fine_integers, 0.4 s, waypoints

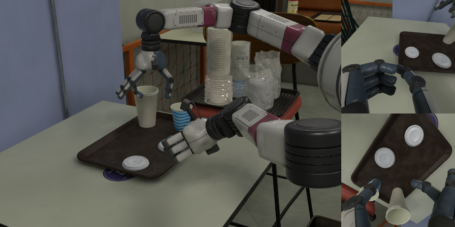R 595 -509 173, 4 5 -100, 100 -1 4, 69, tips 0 -52 145, 23 102 129, 0 35 136, -23 102 129. L 618 -213 130, 60 -60 -53, -70 -71 0, 0, tips 0 0 145, 23 -11 108, 0 -11 108, -23 -11 108. Camera 870 787 648, -23 -90 -38, -96 26 -3
59546,-50905,17270,-22229,-22047,-1029,6901,0,-5212,14495,2303,10218,12942,0,3459,13560,-2303,10222,12940,61821,-21266,13023,22837,-9417,12580,0,0,-17,14533,2303,-1106,10811,0,-1117,10835,-2303,-1105,10811

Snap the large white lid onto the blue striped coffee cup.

58839,-50143,16466,-14515,-27896,-468,5266,0,-3674,13268,2303,10128,12998,0,3276,13141,-2303,10130,12996,59188,-29421,8801,22837,-9385,12622,0,0,64,14477,2303,-1092,10794,0,-1176,10894,-2303,-1115,10804
